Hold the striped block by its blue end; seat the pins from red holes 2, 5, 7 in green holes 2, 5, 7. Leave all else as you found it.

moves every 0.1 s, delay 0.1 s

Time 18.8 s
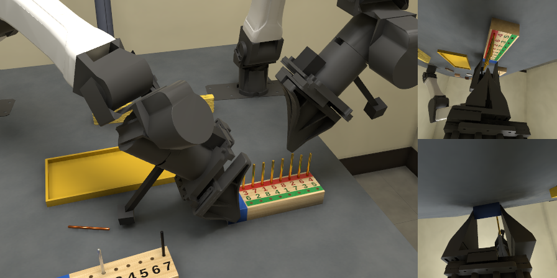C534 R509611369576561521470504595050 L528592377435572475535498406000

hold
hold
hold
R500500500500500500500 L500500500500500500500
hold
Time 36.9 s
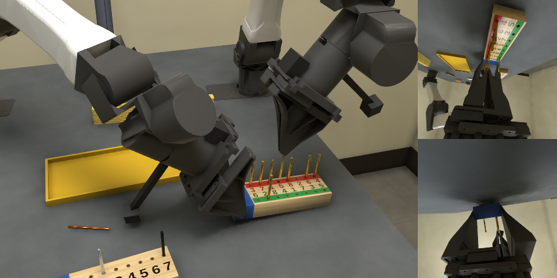C534 R512607368579558521470507595050 L526592375440576477532497405002

L529504491499500500500
L533510495501500499500
L530509498501500499500
L524507499
L518504498
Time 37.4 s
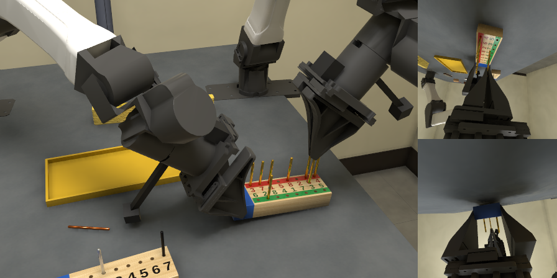C534 R512607368579558521470507595050 L537593373441577476533496406002

L514503498
L510502499
L508502499
hold
hold
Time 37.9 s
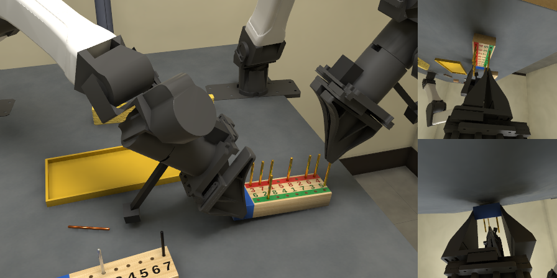C534 R512607368579558521470507595050 L542594373441577476533496406002

hold
R498492501500499498500 L503501500500500499500
R506472500498497490500
R512456500497496485500
R516443500495496482500
R515443498495497484500
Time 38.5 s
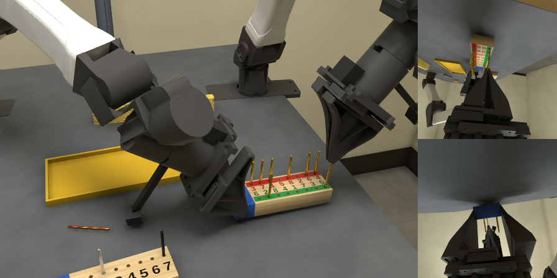C534 R513606369581554522469508595050 L543594373441577476533495406002

R514444497
hold
hold
R518450501494495485508
R520456504495495486500
R519459502495496488500
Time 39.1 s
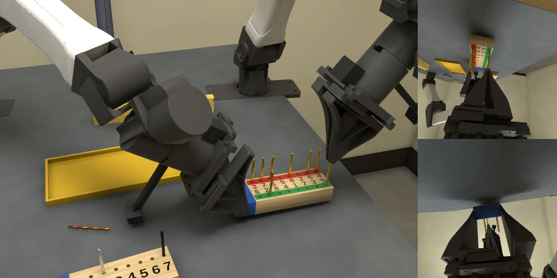C534 R513606370582553522469507595050 L543594373441577476533495406002

R516465502496497491500
R514470503496497493500
R511477503497498495500
R509482503
R508483501498498496500
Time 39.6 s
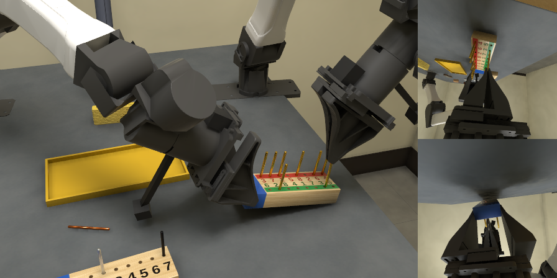C534 R516601369584550522469511594050 L543594373441577476533495406002

hold
R508484500
R507490500498499496500
R500503496499500501500
R494517493500502505500
